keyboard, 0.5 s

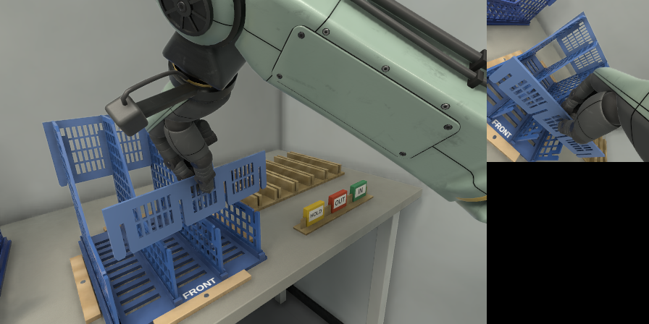R -70 147 371, 20 93 32, -69 -10 72, 0, tips 20 45 148, 30 63 150, 8 64 149, -13 52 68. Camera 325, -1 31 95, 100 5 0

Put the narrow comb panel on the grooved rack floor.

> a17 f9 s17 e5
